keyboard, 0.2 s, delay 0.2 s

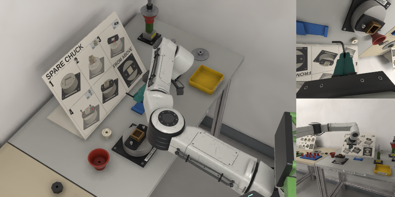R -32 1179 981, -64 76 -11, -2 -15 -99, 4. Base. Camera 1320, 0 77 64, 100 0 0

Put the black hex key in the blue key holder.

> d7 f15 w19 i15 q13 l5 x4
